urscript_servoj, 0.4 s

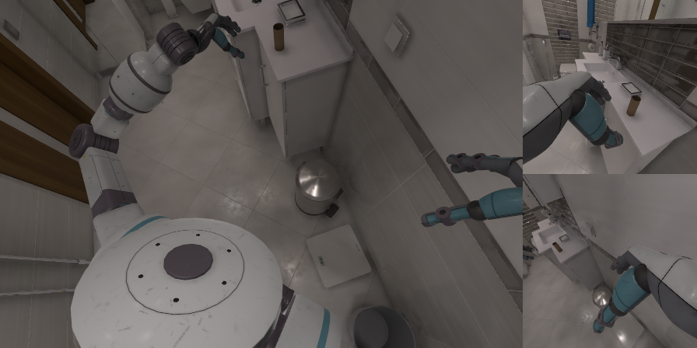R joints 42 94 38 127 115 -78 72, 498 -296 1218, -3 63 -78, 97 -15 -17, 119, tips 21 -14 152, 30 130 154, 6 130 155. L joints 93 66 -35 112 51 -71 87, 825 373 1058, 47 -45 -76, -78 -62 -12, 84, tips 22 -7 153, 30 -111 155, 6 -111 154. Torso joints 287. Camera 237 -117 1679, 28 27 -92, 47 -88 -11
servoj([0.7370, 1.6382, 0.6649, 2.2195, 2.0154, -1.3591, 1.2487]) # right
rq_move(0) # right
set_thumb([0.021, -0.014, 0.152]) # right
set_index([0.030, 0.130, 0.154]) # right
set_middle([0.006, 0.130, 0.155]) # right
servoj([1.6198, 1.1436, -0.6135, 1.9635, 0.8868, -1.2384, 1.5251]) # left
rq_move(75) # left
set_thumb([0.022, -0.007, 0.153]) # left
set_index([0.030, -0.111, 0.155]) # left
set_middle([0.006, -0.111, 0.154]) # left
set_torso([0.287])

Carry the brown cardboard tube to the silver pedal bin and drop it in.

servoj([0.8069, 1.2808, 0.7969, 2.2879, 2.0368, -1.5802, 1.4666]) # right
servoj([1.5192, 0.9894, -0.5863, 1.8685, 0.5722, -1.1588, 1.8825]) # left
rq_move(69) # left
set_thumb([0.022, -0.004, 0.153]) # left
set_index([0.030, -0.112, 0.154]) # left
set_middle([0.006, -0.112, 0.154]) # left
